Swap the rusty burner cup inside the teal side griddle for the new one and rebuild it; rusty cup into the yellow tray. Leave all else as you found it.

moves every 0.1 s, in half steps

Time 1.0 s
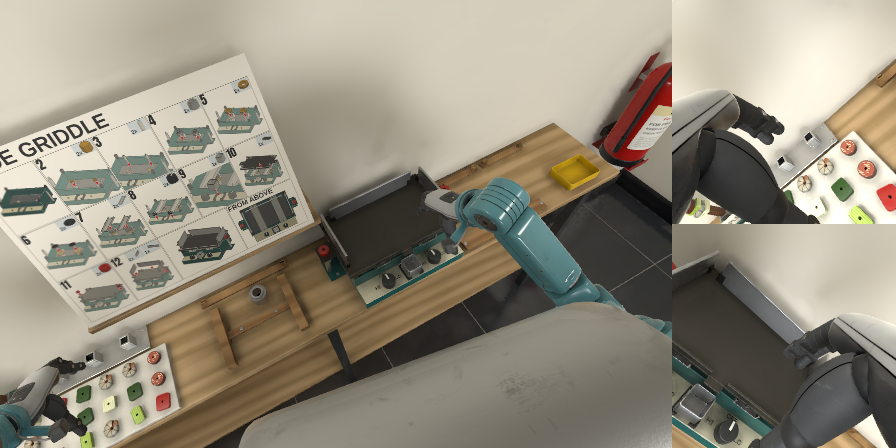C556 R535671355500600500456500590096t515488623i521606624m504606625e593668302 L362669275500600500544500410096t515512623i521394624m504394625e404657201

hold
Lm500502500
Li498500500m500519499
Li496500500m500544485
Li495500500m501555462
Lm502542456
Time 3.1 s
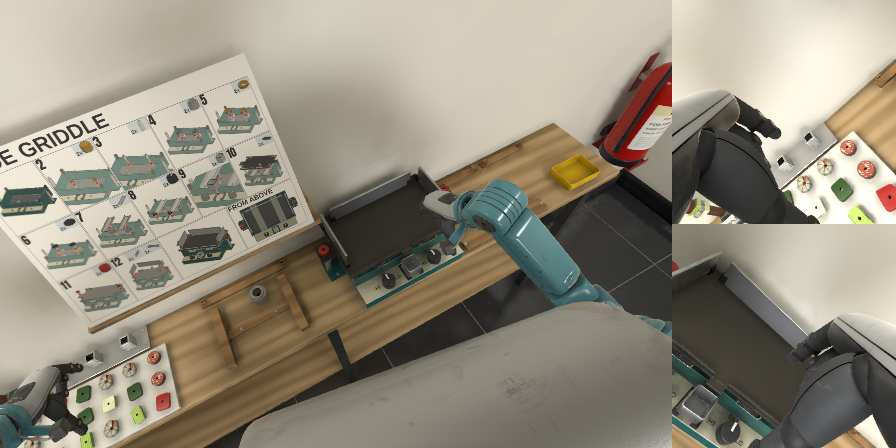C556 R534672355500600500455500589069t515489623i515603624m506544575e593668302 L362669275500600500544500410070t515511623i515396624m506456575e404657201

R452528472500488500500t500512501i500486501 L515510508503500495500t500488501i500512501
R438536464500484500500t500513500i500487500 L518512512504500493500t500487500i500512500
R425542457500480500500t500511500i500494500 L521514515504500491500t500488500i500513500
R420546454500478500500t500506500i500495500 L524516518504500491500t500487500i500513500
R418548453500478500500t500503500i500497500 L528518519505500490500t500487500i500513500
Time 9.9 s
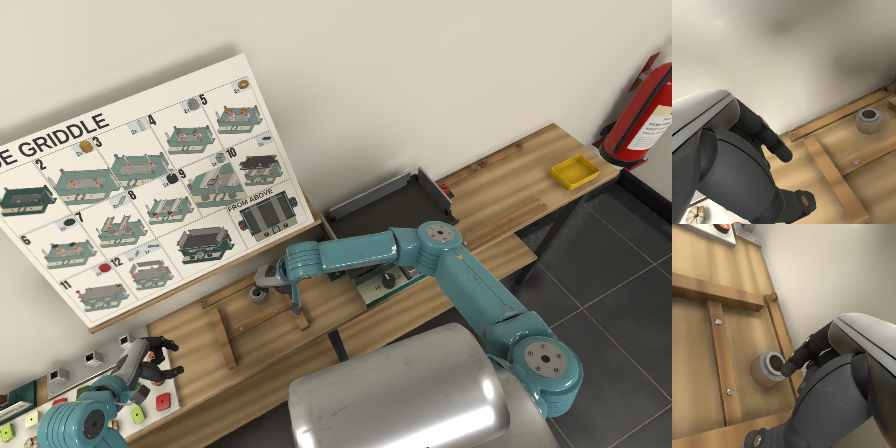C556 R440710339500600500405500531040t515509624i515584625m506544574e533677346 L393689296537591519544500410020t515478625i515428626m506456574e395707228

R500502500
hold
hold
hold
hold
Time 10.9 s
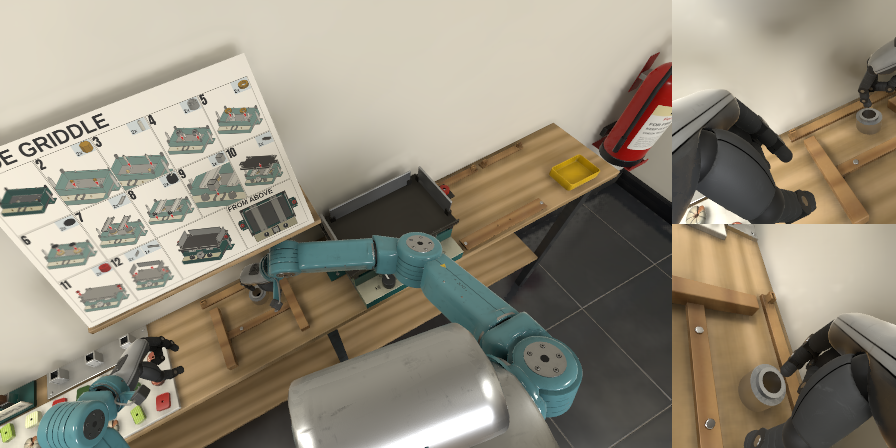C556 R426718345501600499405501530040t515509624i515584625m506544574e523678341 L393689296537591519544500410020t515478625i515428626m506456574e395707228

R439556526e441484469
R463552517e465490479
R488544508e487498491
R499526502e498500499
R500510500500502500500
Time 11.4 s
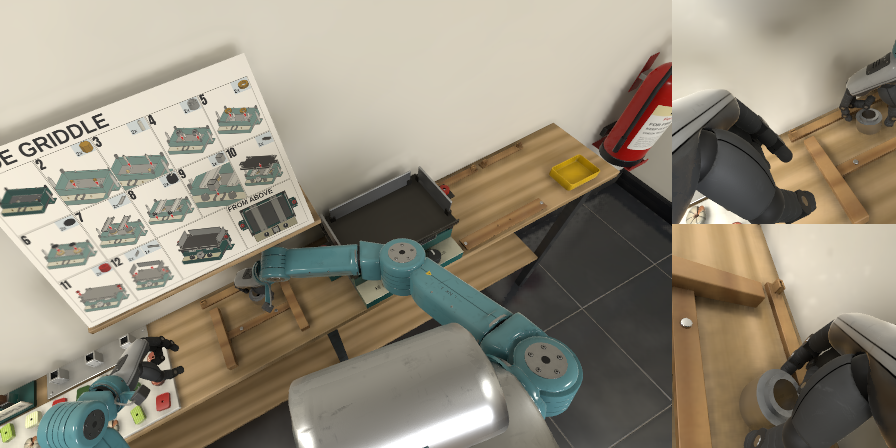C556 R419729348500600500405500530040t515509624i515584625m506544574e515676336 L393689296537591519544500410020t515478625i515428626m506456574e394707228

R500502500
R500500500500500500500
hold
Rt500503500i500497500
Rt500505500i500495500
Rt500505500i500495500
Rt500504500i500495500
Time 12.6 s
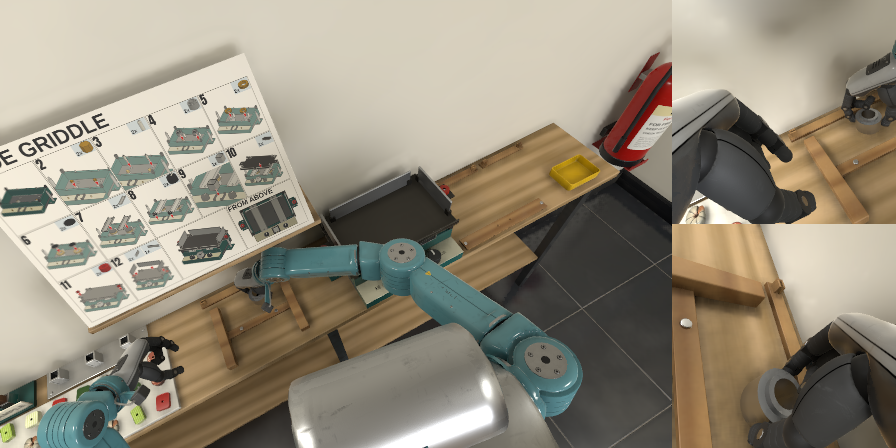C556 R419729348500600500405500531029t515515624i515575625m506544574e515676336 L393689296538591519544500410020t515478625i515428626m506456574e394707228

Rt501512498i501488498m500500497
R500496500t501516497i502485497
R502478499t501515498m500500497
R508458498t501516498i502484497m500500497
R531448493500502500500m500500497e537468533
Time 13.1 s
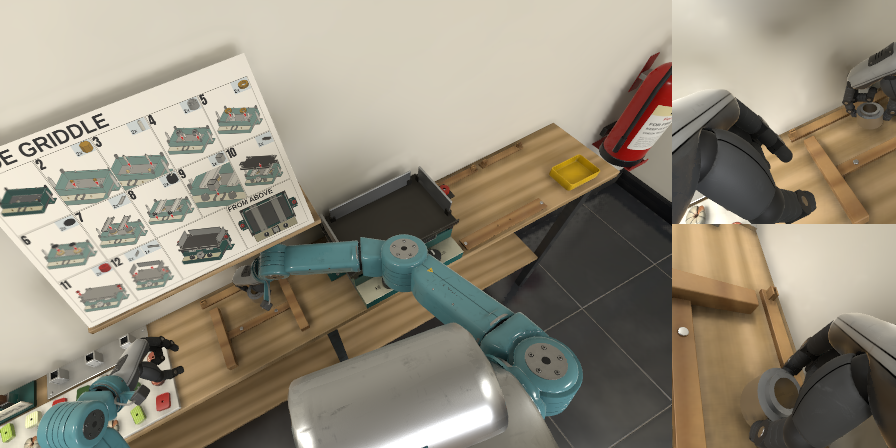C556 R420725347500600500405500531026t515517624i516574625m506544570e516674337 L393689296538591519544500410020t515478625i515428626m506456574e394707228

R561448489500506500500m500500497e562468549
R585454484500506500500m500500497e581476552
R594456479500506500500e588482545
R597458476498506499500t502516497m500500497e586482538
R600460478498508499500e584480530
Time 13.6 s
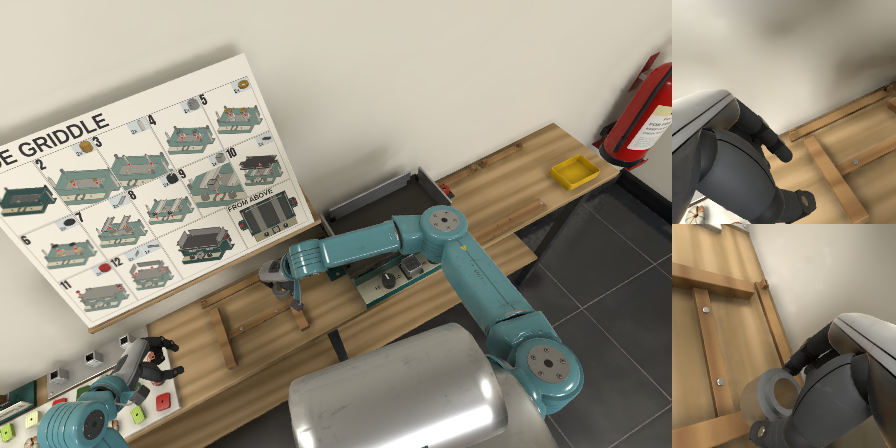C556 R444711343500600500407500537026t515517624i516573625m506544565e536668349 L393689296538591519544500410020t515478625i515428626m506456574e394707228

R600460478499508498500
R600458478499508498500m500501498
R599460482498512499500
R600462486498518499500
R602466494499522498500
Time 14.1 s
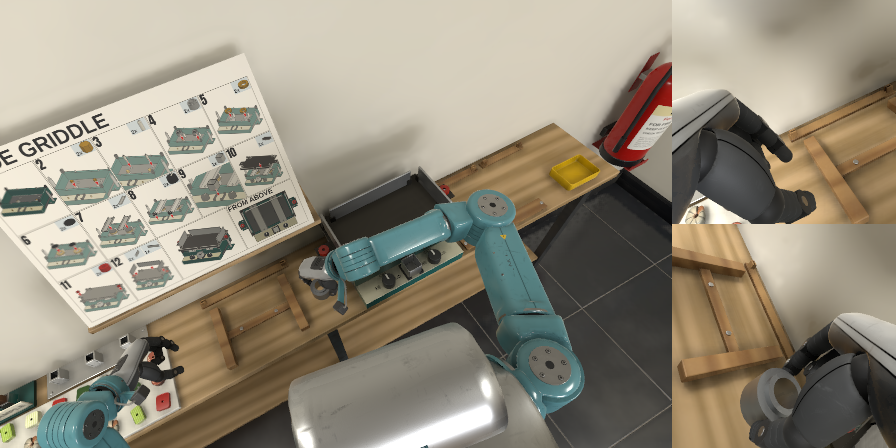C556 R467702339499600500411499546027t515517624i516574625m506545563e558663354 L393689296538591519544500410020t515478625i515428626m506456574e394707228

R604470501499522498500e589476497
R603474512499522498500
R603478518499522498500
R604484528499524498500
R602490537499524498500
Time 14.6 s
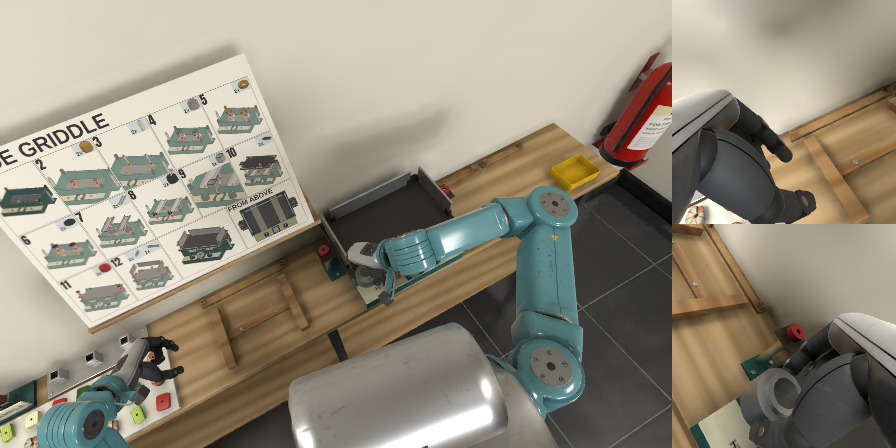C556 R495696342500600500422499563027t515517624i516574625m506545563e583659351 L393689296538591519544500410020t515478625i515428626m506456574e394707228

R600492544498526499500
R597494547500530500500
R597496547500534500500
R595498548499534498500
R595498548499534498500
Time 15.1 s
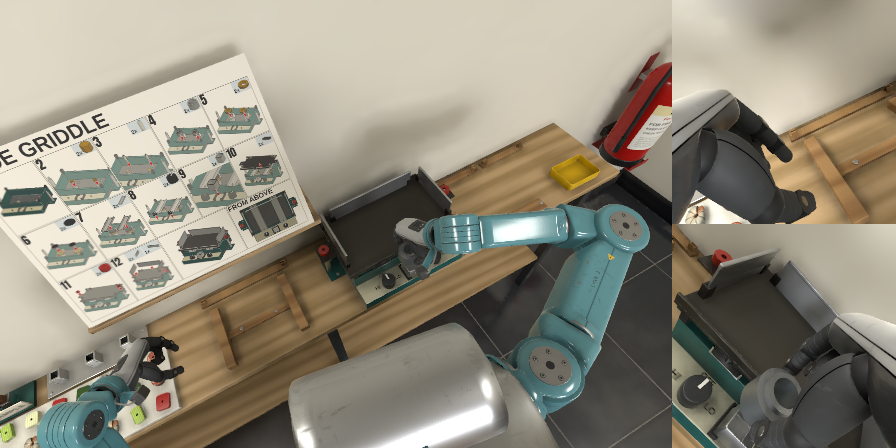C556 R523694356500600500445500584027t515517624i516574625m506545563e608659338 L393689296538591519544500410020t515478625i515428626m506456574e394707228

R595496550500534500500
R597496549500536500500
R597496547499536498500
R595496548501534498500
R593498550502532499500
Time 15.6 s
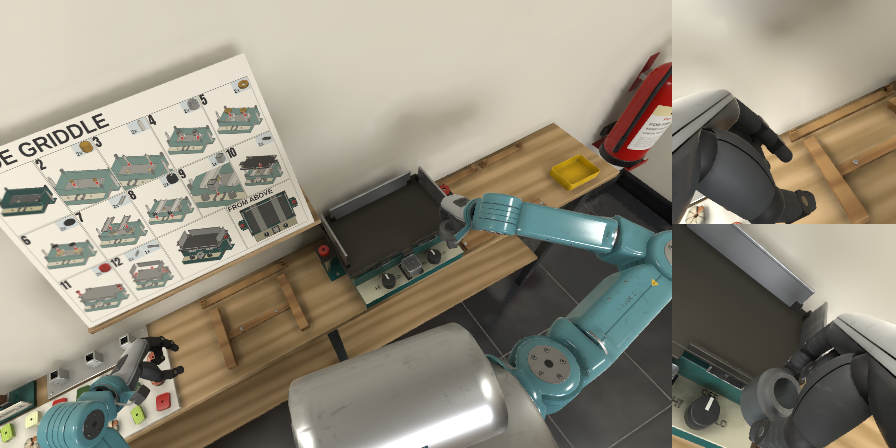C556 R549693369500600500475500597027t515517624i516574625m506545563e623658322 L393689296538591519544500410020t515478625i515428626m506456574e394707228

R589502558500532500500
R583506564500532500500t503516497i501484497
R574512568502530499500
R562516565501528498500
R548512553499522498500
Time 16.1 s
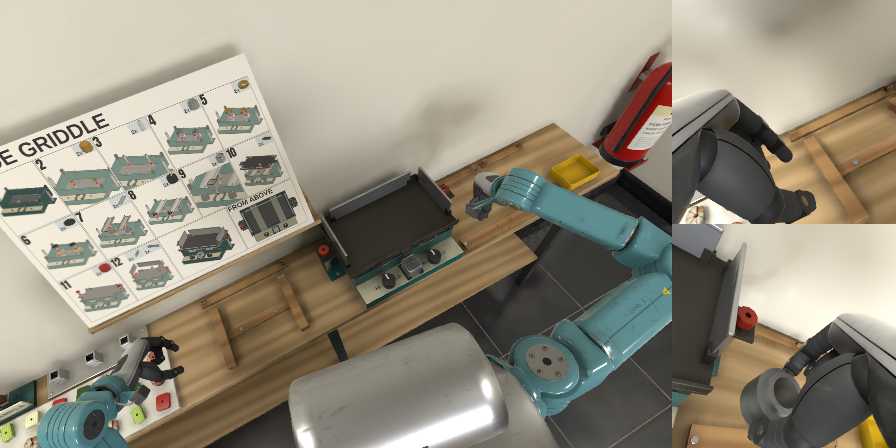C556 R569696386500600500502500600027t516518624i515574625m506545563e626658317 L393689296538591519544500410020t515478625i515428626m506456574e394707228

R531508537500514500500
R516504520502508499500
hold
hold
hold
hold
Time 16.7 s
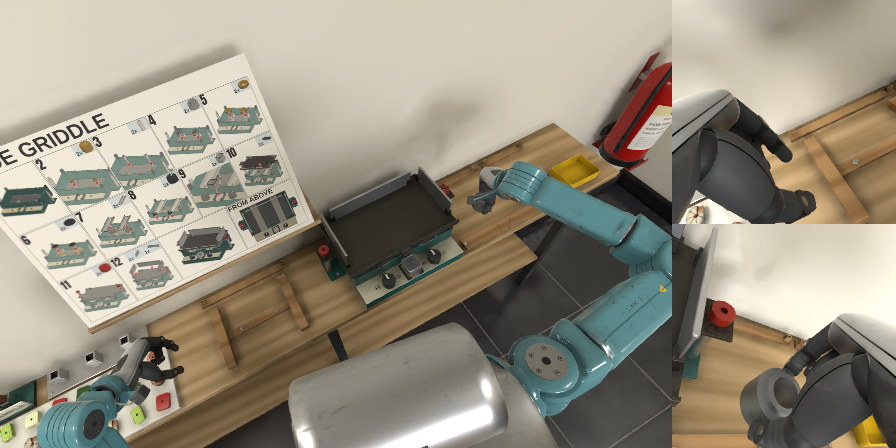C556 R572697390500600500507500600027t516518624i515574625m506545563e626658318 L393689296538591519544500410020t515478625i515428626m506456574e394707228

B500499500
B501492500
B502479501
B503465502
B504453503
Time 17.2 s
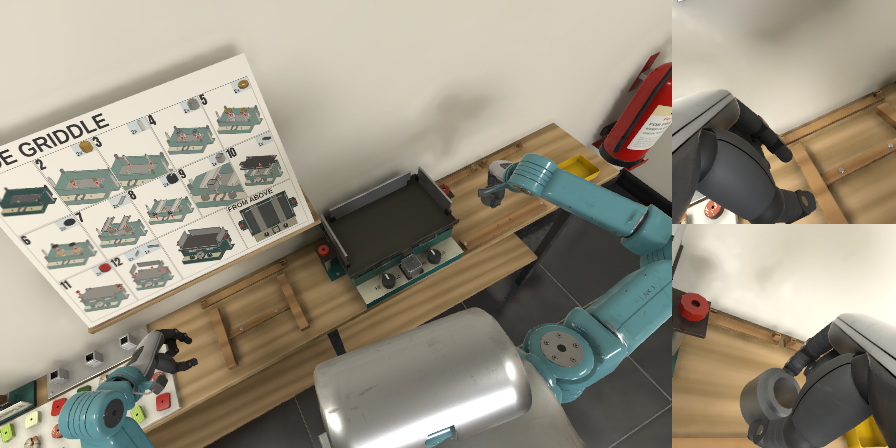C556 R580697396500600500507500600027t517518624i515574625m506545563e632658323 L402689301538591519545500411020t515478625i515428626m506456574e402707232

B504445503
B504442503
Rt500516497 B505444503
B505449503
B504459503
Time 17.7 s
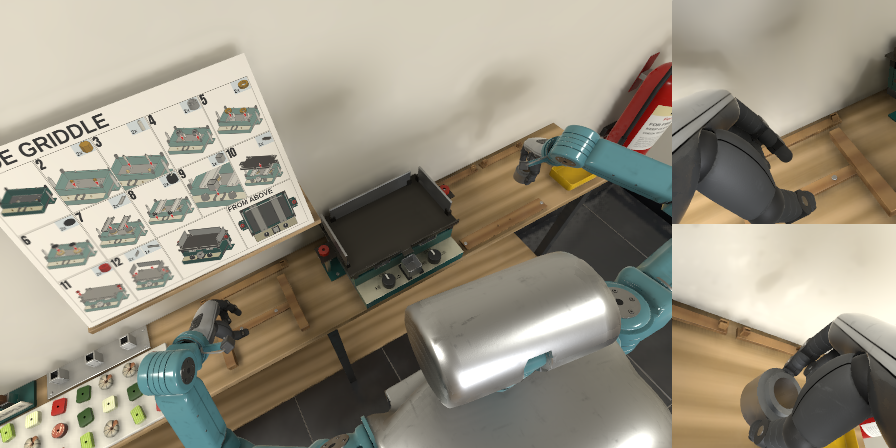C556 R603697411500600500505500600027t516518624i515574625m506545563e657658340 L425689314537591519546500411020t515478625i515428626m506456574e428707247

B502472502
B501487501
hold
hold
hold
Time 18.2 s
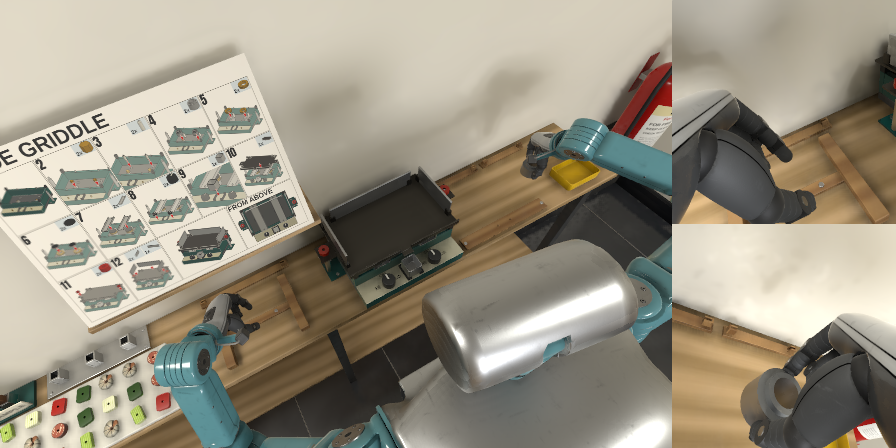C556 R608697415500600500505500600026t515518624i515574626m506545563e663658344 L431689317537591520546500411020t515478625i515428626m506456574e434707250

hold
hold
hold
R494516508
R489536520
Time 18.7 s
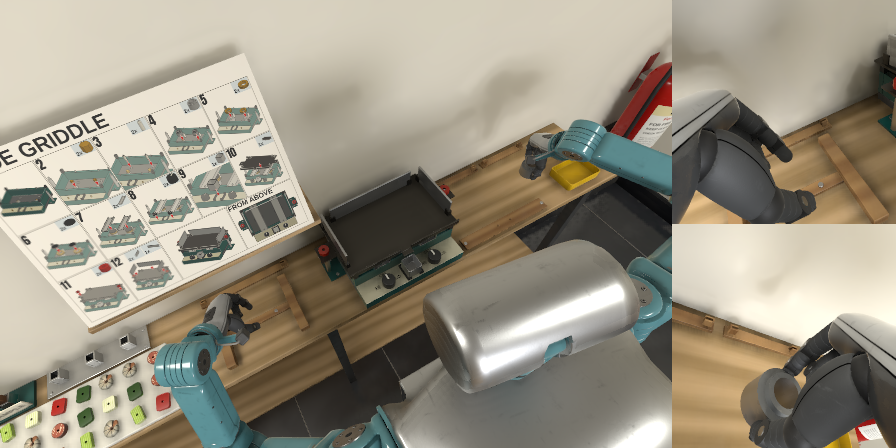C556 R607699416500600500505500600026t515518624i515574626m506545563e663658345 L431689317537591520546500411020t515478625i515428626m506456574e434707250

R484558532
R480570539
R477580542
R476582540
R484576530
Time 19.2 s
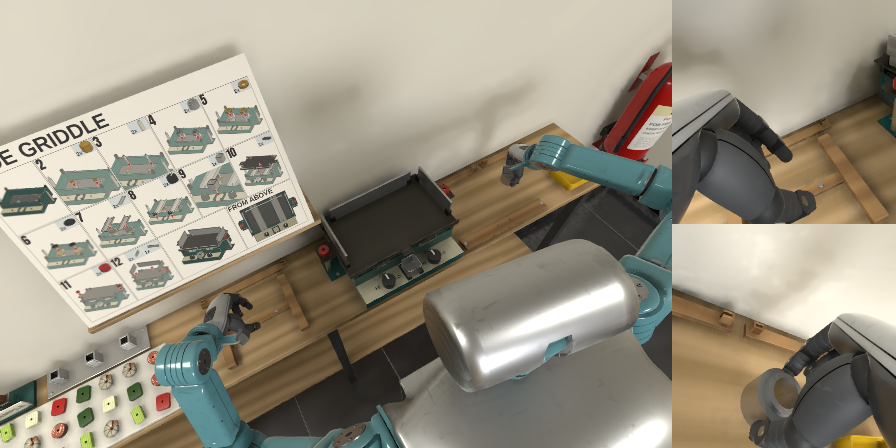C556 R602719427500600500505500600026t515518624i515574626m506545563e657664353 L431689318537591519546500411020t515478625i515428626m506456574e434707250

R490566517
R496550507
R499534502
R500516500
hold
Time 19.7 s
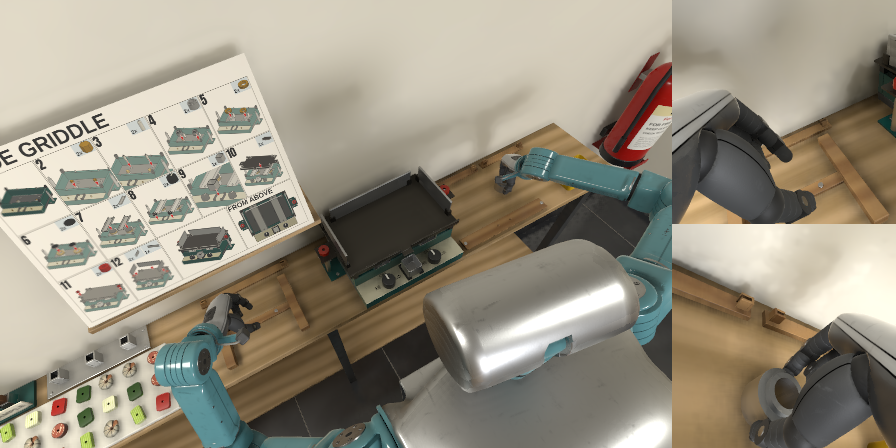C556 R601729428500600500505500600026t515518624i515574625m506545563e654667355 L431689317537591520546500411020t515478625i515428626m506456574e434707250

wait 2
Rt501508499i501492499
Rt501500500i500499500 L500498500e495494489
Rt500499500i500501500 Le494492487
Rt500499500i500502500
Rt500498500i500502500
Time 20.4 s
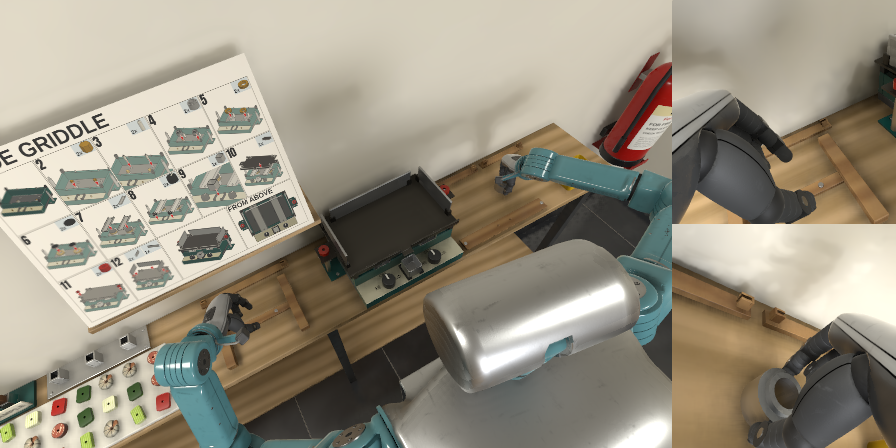C556 R601729428500600500505500600029t515516624i515576626m506545563e654667355 L431689317537591519546500411020t515478625i515428626m506456574e433706248

Rt500497500i500503500
Rt500494500i500507500m500499504
Rt500496500m500498507
Rm500498508
Rm500500506
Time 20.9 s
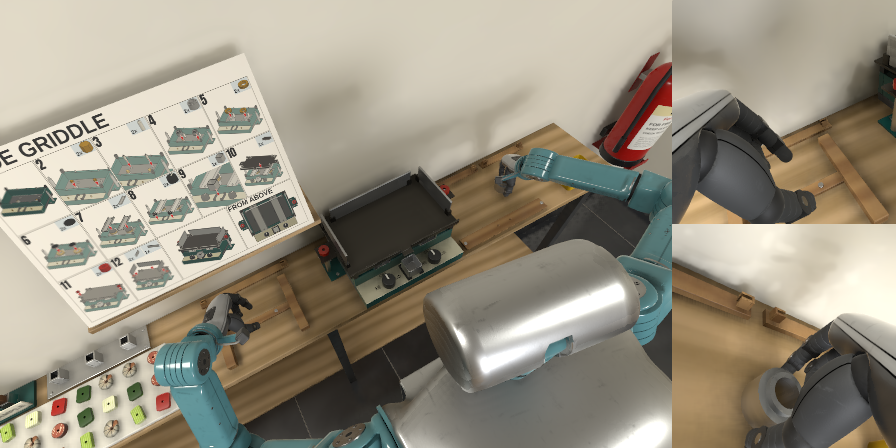C556 R601729428500600500505500600037t515511624i515583626m506543569e654667355 L431689317537591520546500411020t515478625i515428626m506456574e433706248

Rm500501504
R500498500m500501503 Le493494490
R500488500 L506498505e489486482
R500470500 L513498511e486482481
R498450499499498502500 L524498520e485478484
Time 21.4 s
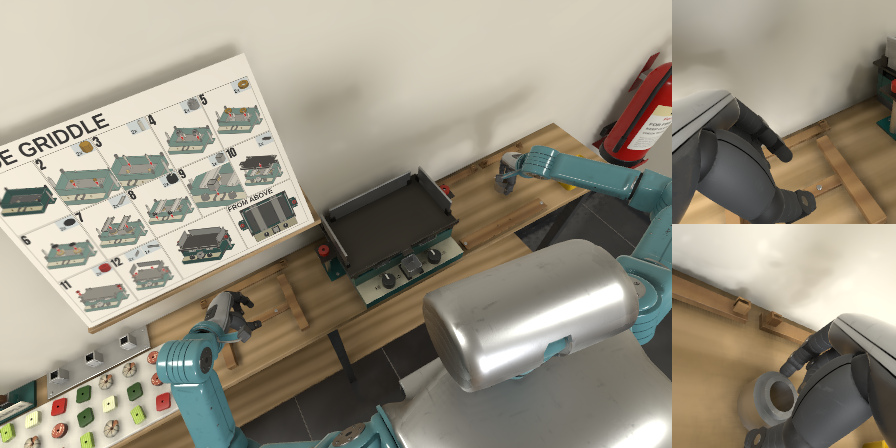C556 R601726428500600500505500600038t515510624i515583626m506544574e654667355 L432688319537591519546500411020t515478625i515428626m506456574e431703246

R493438496499494504500 L533500528e485476490
R478436490498490509500 L541498534e487478506
R458440477496484514500 L549498540
R443444468495480518500 L553498545
R438448466495476520500 L553498547
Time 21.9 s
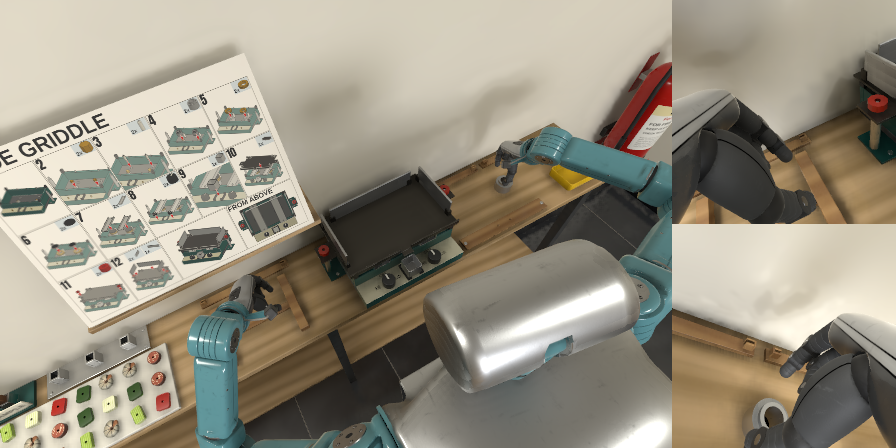C556 R593710423490599497494502600038t515510624i515583626m506544574e656663354 L444688328537591519546500411020t515478625i515428626m506456574e428699250

R436448466496474522500 L554496545e491482542
R436450466496474522500 L554496545e493482541
R436450466496474522500 L552498543
R436450466494474523500 L553498545
R439452468494474523500 L549498540
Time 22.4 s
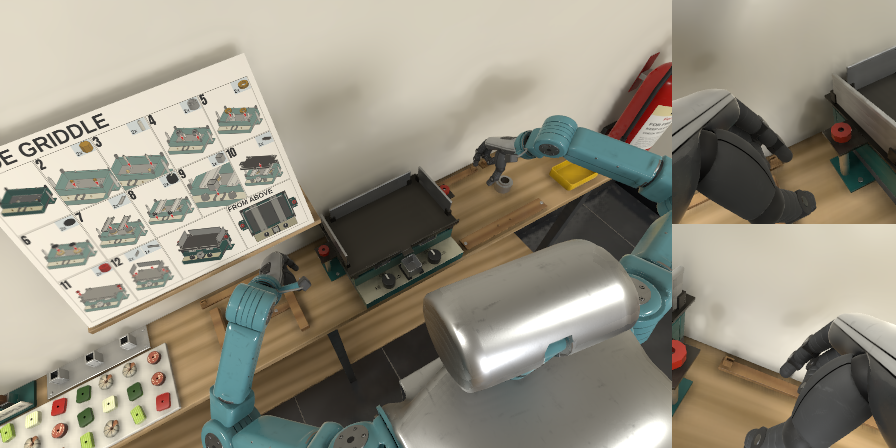C556 R575696414473596489470503595038t515510624i515583626m506544574e655662355 L458688341537591519546500411020t515478625i515428626m506456574e428696264

R444456470495476520500 L541498534
R453462474496480516500 L532498526
R463470481498486513500e492492509 L524498520
R478484490498492509500 L514500513
R491494496 L506500507
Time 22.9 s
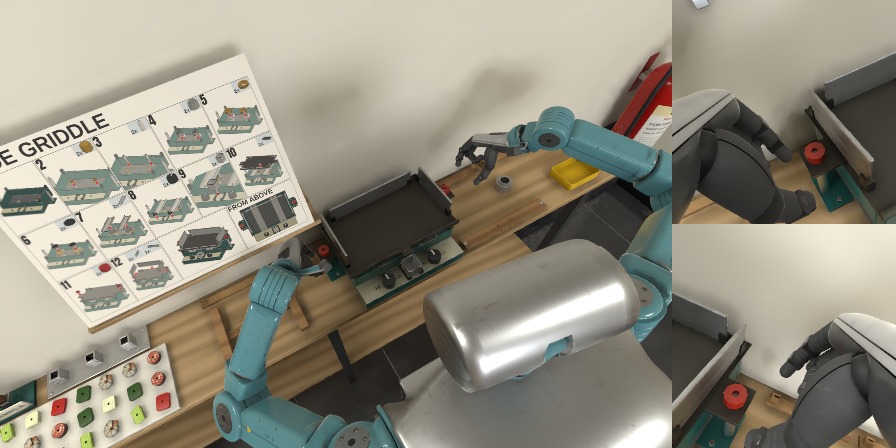C556 R563687407463591481455500589038t515510624i515583626m506544574e653660357 L466687347537591519546500411020t515478625i515428626m506456574e431696273

hold
R500500500
hold
R498510501t500505500i500495500 L497506505
R491530505t500511500i500489500 L494518514
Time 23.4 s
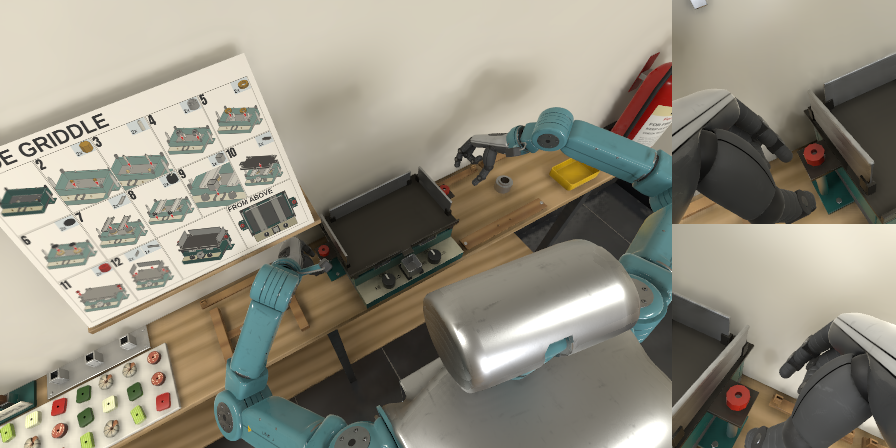C556 R563688407462591481455500589037t515511624i515582626m506544574e653661357 L466688348537591520546500411020t515478625i515428626m506456574e432696273

R483552507t500503500i500498500 L491534527499502498500
R478570510t500508499i500493499m500500498 L489546541
R474566510t500502500i500496500m500500501 L488552545
R471548508t500503500i500495500m500500501 L490552546
R482526495t499500500i500499500m500500501 L495544541
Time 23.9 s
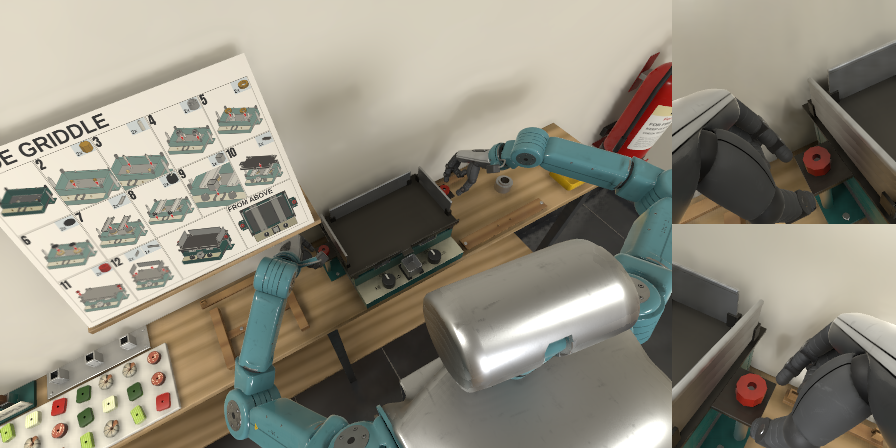C556 R556703409462591480454500589023t515520624i515572626m506544574e649665360 L463700359538591519545499411020t515478625i515428626m506456574e435701273

R503510474t500507499i500492499m500500498 L503530530
R506500471t500501500i500499500m499500500 L502516529
R492498486t500503500i500496500m499500500 L491506534
R476500495t500499500i500502500m500500501 L492502531
R466500489 L508500514
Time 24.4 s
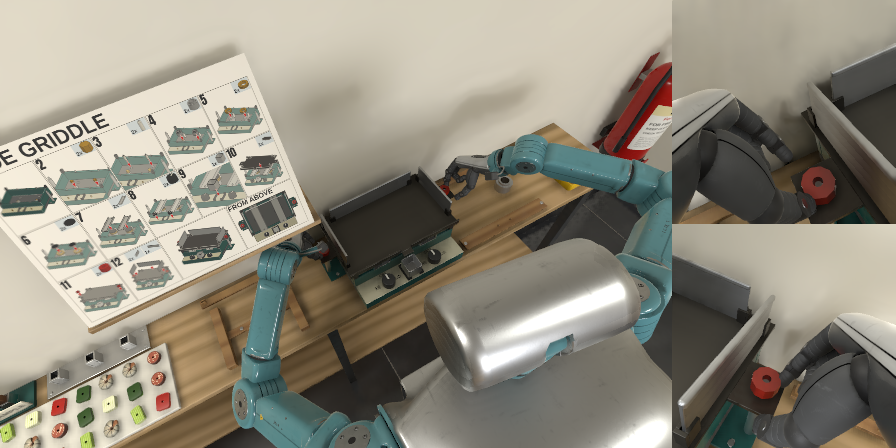C556 R555704406462591481456500590020t515523624i514573626m506543574e650666360 L462704367538591518545499411022t513480625i515428626m506456574e437702278

R464500477t500499500i501501500 L523498506
R470502469 L531500508
R473502493i502492499 L534502515t506497500
R469502544i501491499 L531502527t508494499
R476500563e461500530 L527502507t507491499
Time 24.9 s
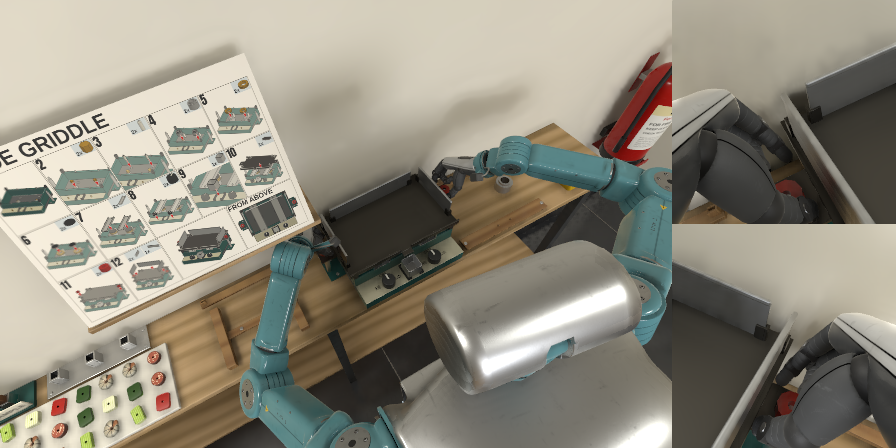C556 R547704408462591480455500589020t515522624i516571625m506543574e644668364 L469704370538591519545499411024t516482625i515428626m506456574e440702282

R502500535i500499500e488492510 L530500460
R524498510t499502500i499501500 L522498440
R534498509t497505500 L500498465t499501500
R531500520t496505499 L478502490t498502500
R527500530t495508499 L469504492i499502499
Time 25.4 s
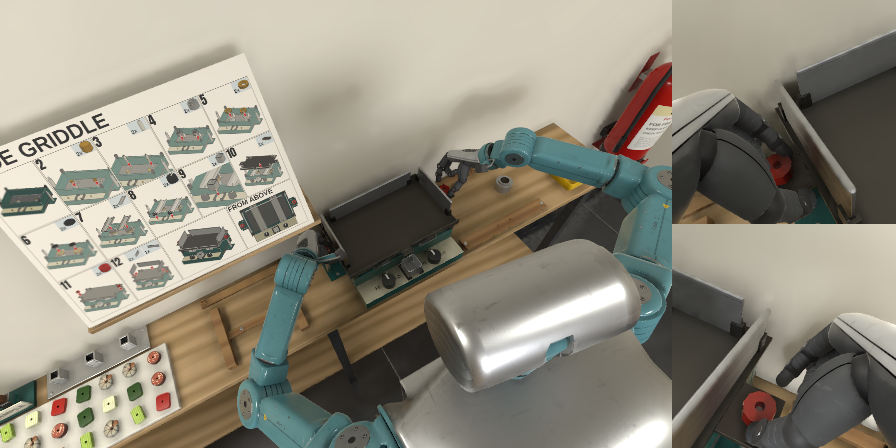C556 R552704412462590480455500589026t516516625i515571625m506543574e645666364 L471703362538590519545500411021t516477624i516424626m506456574e439704278

R526500505t496510499 L466502483
R531500456t498509499 L471502471i499508498
R524498437t501501500 L473500493i499510498
R498498463t502498500 L470500542i500509499
R477502492 L476500561i500503500
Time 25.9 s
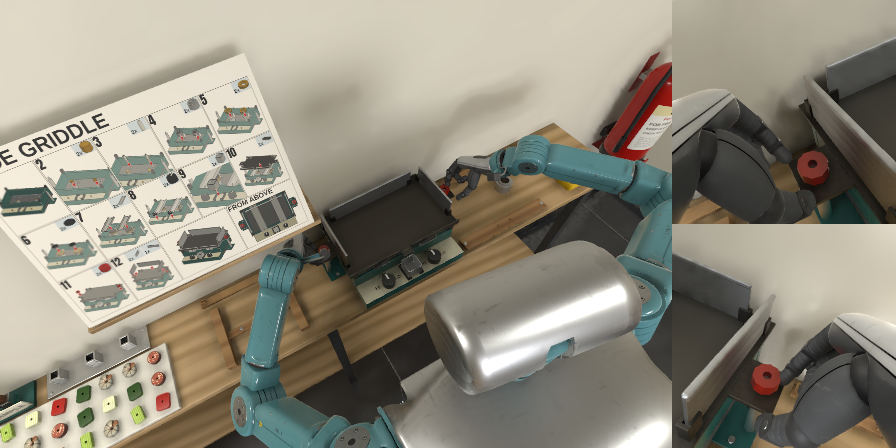C556 R556704406462591481455500589019t514524624i514573625m506543574e651665359 L463704365538590519545500411019t516477624i515431625m506456574e437703275

R467502493498498501500t501498500i501498500 L502502537i500499501
R467500478 L521498508i500498501
R472502468i502495500 L531500508
R473504493i502491500 L532502518
R469502544i501490499 L531502527t506495501
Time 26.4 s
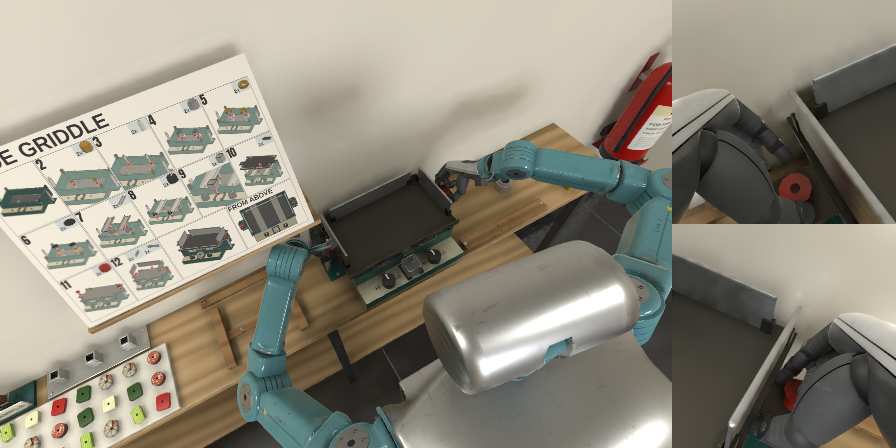C556 R549704402462591481454500589021t515523624i515573626m506543574e646667362 L467703368538591518545499411026t511484624i515429626m506456574e440702281

R478500562i500495499 L529500506t507491501
R502502535i500501500 L530500460t505490500
R524498510 L522500440t501495500
R532500510 L498500463t498500500
R529502521t496505500i499501500 L478502490t497502500
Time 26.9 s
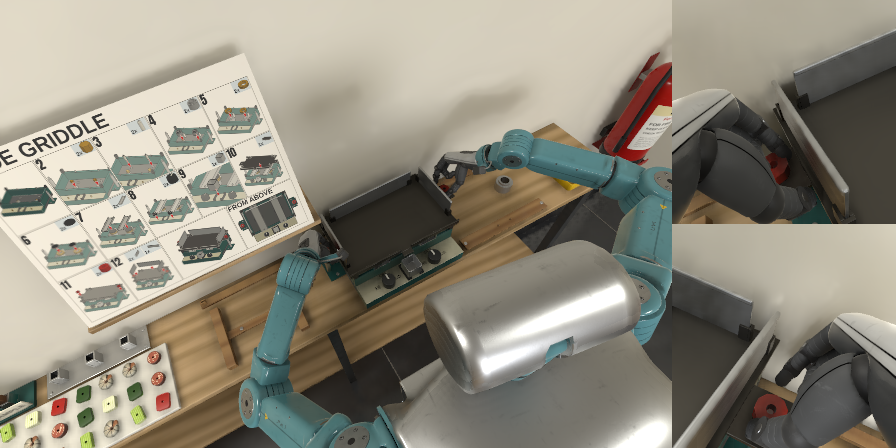C556 R550704410462590480454500589024t518518625i516571625m506544574e644667364 L472703362538590520545501411019t517475625i516427626m506456574e440705278

R527500530t495507499 L469504492
R526498505t495510499 L466502483i499504499
R531498456t498509499 L469502473
R524498439t501501500 L473500493i500509498
R498500465t502498500 L470500542i500509498
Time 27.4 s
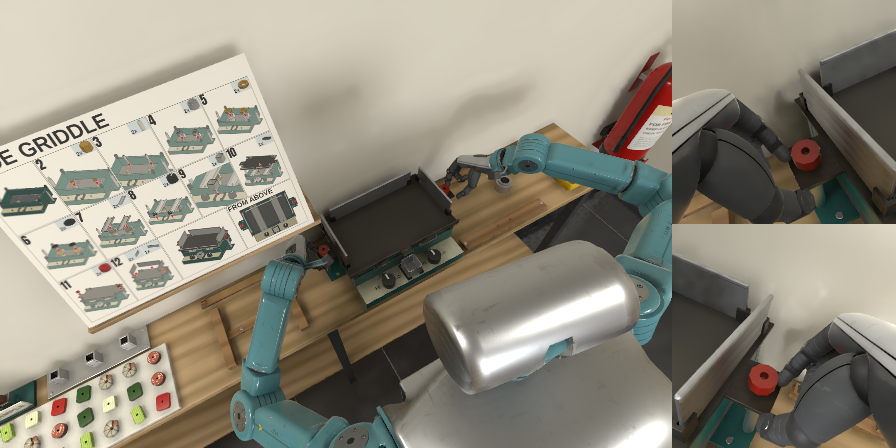C556 R557703405462591481455500589018t514525624i515573626m506544574e651666359 L464703360538590519545500411019t515477625i515429625m506456574e437704273

R476502490 L478500562i500502500
R466502491t501498500i501498500e484498515 L502502537t500501500i500499501
R467500478 L521500508i500498501
R473500470i502494499 L529500506t504497499
R474504495i502491499 L532502518
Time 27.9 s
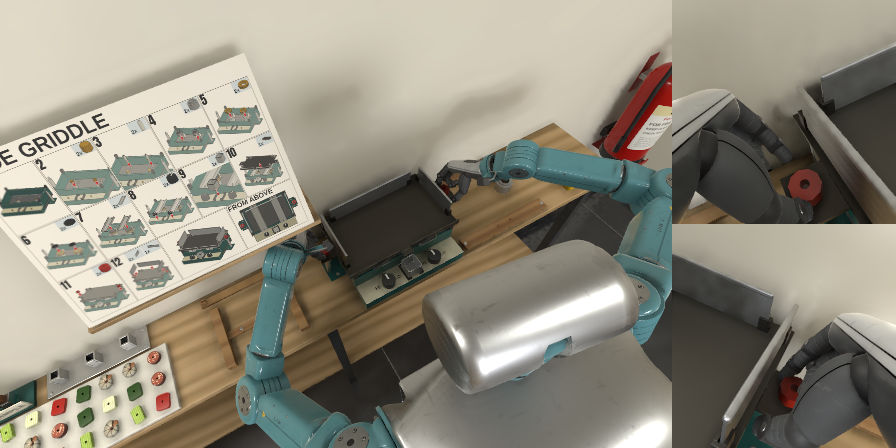C556 R550704402462591481454500589022t515522624i515576626m506544574e648666362 L466703368538591518545499411025t510483624i515429625m506456574e439702280

R469502544i501490499 L531502527t507495499
R478500560 L529502506t508491499
R502500535i499500500 L532500460t505490499
R522498510i499502500 L522500440t501495500
R532500510 L498498463t498500501
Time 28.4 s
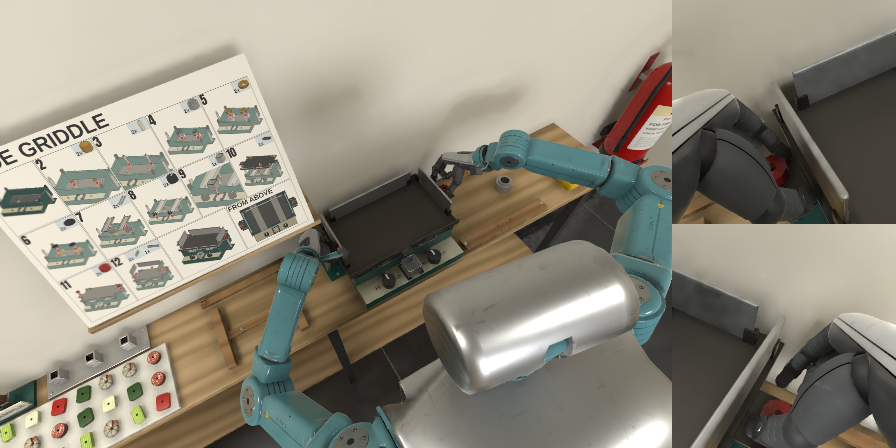C556 R549704410462590480454500589023t519518625i515570625m506544574e643667365 L473703362538590520545500411019t518475624i515425626m506456574e441705279

R531502520t495504499i500502500 L478502490t497502501
R529500529t494507499 L468502490
R523498514t495510499 L467502480t499501500i499506499
R520500482t498509499 L471502473i500510499
R516500468t501501500 L479500485i500511499
